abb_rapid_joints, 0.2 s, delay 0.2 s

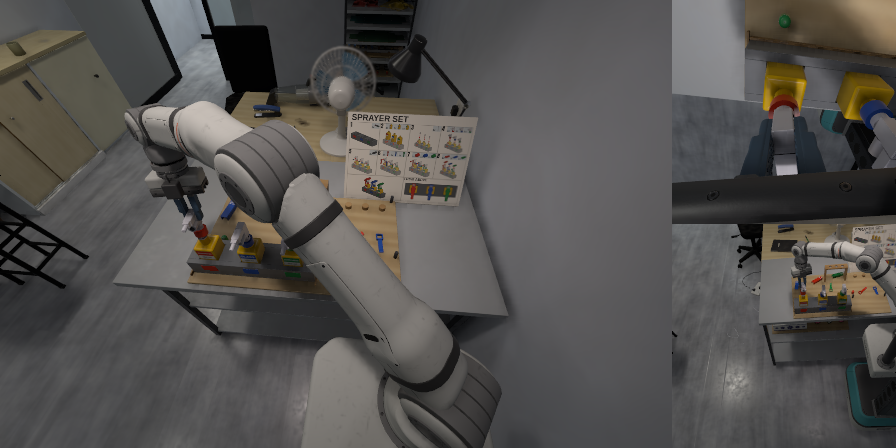R joints -57 46 61 9 81 41, 386 560 990, -20 -4 -98, 23 -97 -1, 17. Torso joints 463. Base. Camera -1 159 1489, 62 7 -78, 11 -99 0
MoveAbsJ [-56.8,46.1,61.3,8.6,81.1,41.2], vmax, fine, tool0;
g_MoveTo 16.9;
Set_torso [463.4];
Set_base [0.0,0.0,0.0];

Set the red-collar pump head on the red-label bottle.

MoveAbsJ [-57.2,46.1,62.5,8.4,80.2,41.5], vmax, fine, tool0;
g_MoveTo 0.0;
